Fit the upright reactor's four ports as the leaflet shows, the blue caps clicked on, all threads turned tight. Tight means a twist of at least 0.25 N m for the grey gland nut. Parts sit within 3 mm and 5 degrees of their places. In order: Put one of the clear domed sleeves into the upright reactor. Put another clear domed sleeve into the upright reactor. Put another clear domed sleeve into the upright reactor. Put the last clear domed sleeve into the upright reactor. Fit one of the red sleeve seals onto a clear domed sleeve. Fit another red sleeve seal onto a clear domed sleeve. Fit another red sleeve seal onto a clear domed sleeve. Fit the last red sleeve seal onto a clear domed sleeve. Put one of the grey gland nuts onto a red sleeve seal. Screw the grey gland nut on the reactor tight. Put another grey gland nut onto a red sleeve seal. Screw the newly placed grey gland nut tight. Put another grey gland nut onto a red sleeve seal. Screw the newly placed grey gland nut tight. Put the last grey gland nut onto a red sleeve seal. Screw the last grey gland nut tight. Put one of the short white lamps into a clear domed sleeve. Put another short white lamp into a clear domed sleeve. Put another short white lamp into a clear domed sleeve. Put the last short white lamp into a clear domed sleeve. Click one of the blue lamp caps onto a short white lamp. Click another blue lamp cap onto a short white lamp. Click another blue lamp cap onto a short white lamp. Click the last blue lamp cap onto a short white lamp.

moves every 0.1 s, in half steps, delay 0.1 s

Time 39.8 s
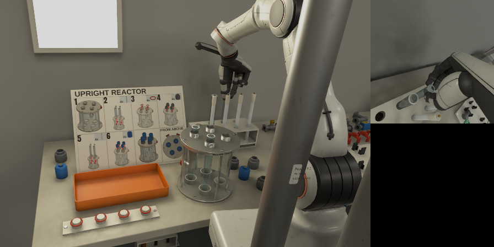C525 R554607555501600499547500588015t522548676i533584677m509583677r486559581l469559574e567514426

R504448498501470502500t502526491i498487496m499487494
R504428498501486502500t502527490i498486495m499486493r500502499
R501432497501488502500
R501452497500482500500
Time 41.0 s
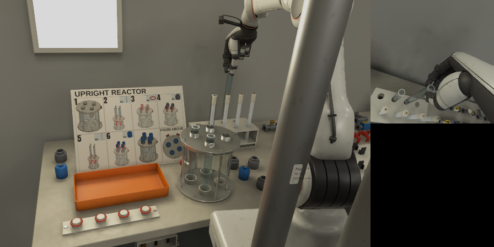C525 R555577555500600500491500600014t522548676i534583677m508583677r486561579l469559572e574510419

R501392497500520500500
R501392497500520500500
R499394485498522501500
R498402470497526499500
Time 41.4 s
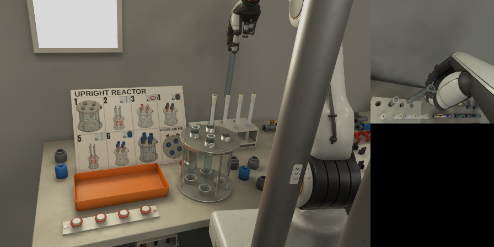C525 R555553555499600501506499600014t522548676i534583677m508583677r486561579l469559572e572510421

R495418445499528498500
R491442419499530498500
R491472402499528498500
R491498397499524498500
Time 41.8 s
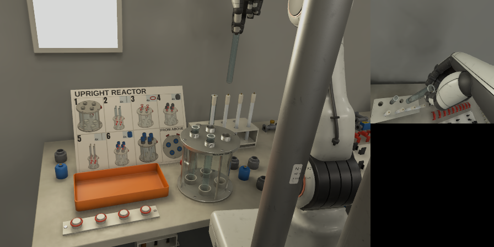C525 R553538541499600501528499596014t522548676i534583677m508583677r486561579l469559572e571505408

R492514394497520499500
R490522395497520499500
R490526395496520500500
R490526395496520500500
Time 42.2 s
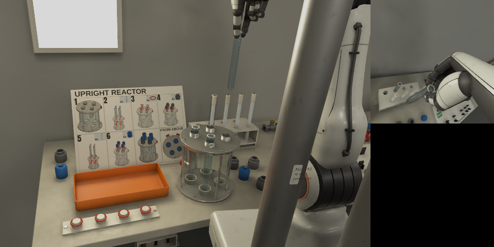C525 R551540521499600502541499591014t522548676i534583677m508583677r486561579l469559572e574501392

R493524396497518499500
R493524396496518497500
R490526395495520498500
R490526395496520500500
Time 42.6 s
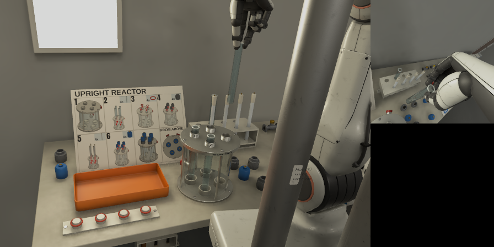C525 R549546496500600502556499583014t522548676i534583677m508583677r486561579l469559572e582501372

R491526397496520500500
R492524403496518500500
R495520422496514500500
R496514442496510500500
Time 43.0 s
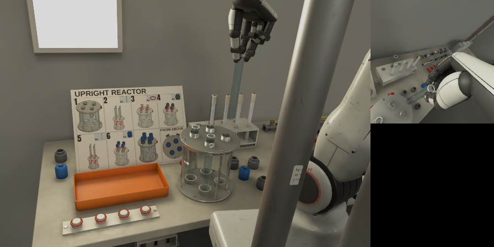C525 R547552474499600502567499574014t522548676i534583677m508583677r486561579l469559572e591503363

R498508470495506498500
hold
Rt501525492i497488496
Rt500518495i498491497m500490496
